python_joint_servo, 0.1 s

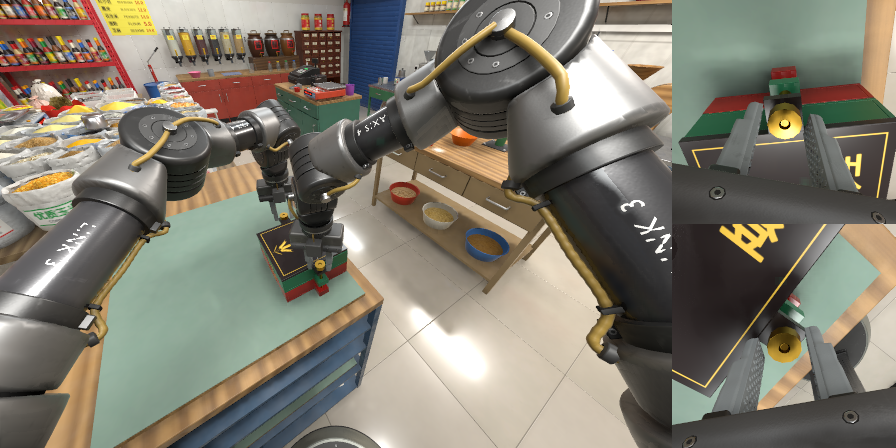R joints 125 -13 -129 93 -41 31 -155, 482 42 135, 0 0 -100, -12 -99 0, 35. L joints 104 1 -122 43 -78 33 145, 673 164 134, 0 0 -100, 23 -97 0, 35. Torso joints 749. Base. Camera 134 1 572, 75 0 -66, 0 -100 0
right.servo_j([2.175, -0.227, -2.252, 1.630, -0.712, 0.541, -2.702])
right.gripper.move(0.035)
left.servo_j([1.820, 0.023, -2.137, 0.758, -1.364, 0.575, 2.528])
left.gripper.move(0.035)
torso.move(0.749)
base.move(0.000, 0.000, 0.000)

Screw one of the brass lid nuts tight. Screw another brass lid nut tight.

right.servo_j([2.174, -0.229, -2.252, 1.629, -0.712, 0.541, -2.704])
left.servo_j([1.820, 0.025, -2.136, 0.761, -1.363, 0.573, 2.525])
